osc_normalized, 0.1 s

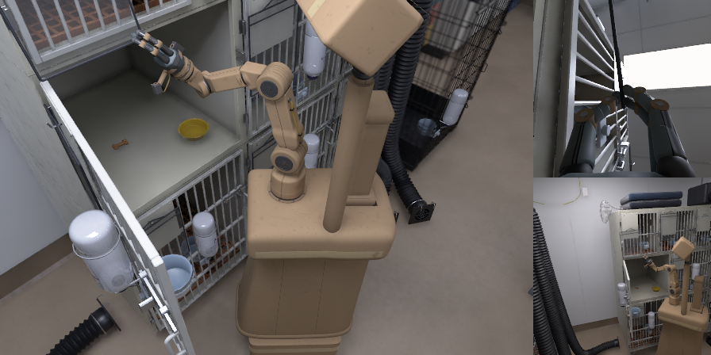R 415 -27 1527, 55 33 77, -69 70 19, 0, tips 0 -6 122, 10 6 123, -10 7 123. Camera 146 831 1973, -2 -69 -73, -100 2 0

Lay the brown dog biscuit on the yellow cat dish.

[0.000, -0.001, 0.003, 0.000, 0.000, 0.000, 1.00, 0.000, 0.000, 0.000, 0.000, 0.000, 0.000, 0.000, 0.000, 0.000]
